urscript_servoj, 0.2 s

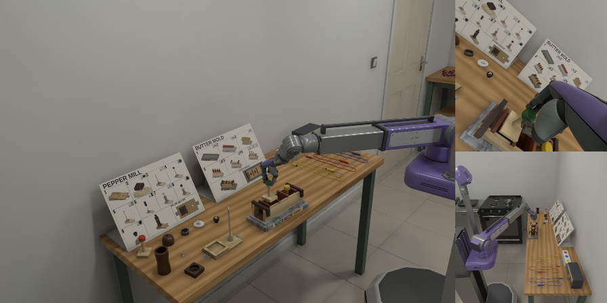R joints -59 94 266 -34 -78 68, 554 641 1053, 1 1 -100, 99 -12 1, 20, tips 15 32 122, 21 67 123, 4 66 123, -8 31 78, -18 32 71. Torso joints 699. Base. Camera -353 1833 1865, 63 -66 -40, -74 -67 -5
servoj([-1.0216, 1.6443, 0.266, -0.5994, -1.3651, 1.1849])
rq_move(199)
set_thumb([0.015, 0.032, 0.122])
set_index([0.021, 0.067, 0.123])
set_middle([0.004, 0.066, 0.123])
set_ring([-0.008, 0.031, 0.078])
set_little([-0.018, 0.032, 0.071])
set_torso([0.699])
set_base([0.000, 0.000, 0.0000])

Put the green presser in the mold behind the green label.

servoj([-1.0297, 1.6380, 0.264, -0.6273, -1.3559, 1.2105])
rq_move(240)
set_thumb([0.017, 0.045, 0.117])
set_index([0.020, 0.061, 0.123])
set_middle([0.004, 0.061, 0.122])
set_ring([-0.008, 0.031, 0.077])
set_base([0.000, 0.000, -0.0001])
